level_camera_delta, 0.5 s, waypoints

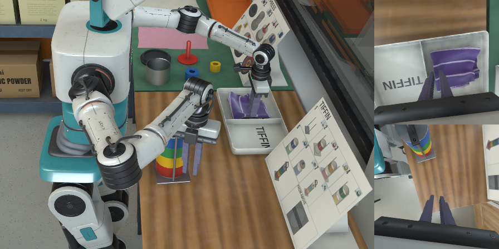R 77 1005 1116, 0 100 0, 97 0 -25, 18. L 325 1182 1651, -1 100 8, -11 -8 99, 16. Base. Camera 1222, 4 61 79, 100 -7 0

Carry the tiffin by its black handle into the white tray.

R500500500500500500501 L495417496490497499500 B500500500
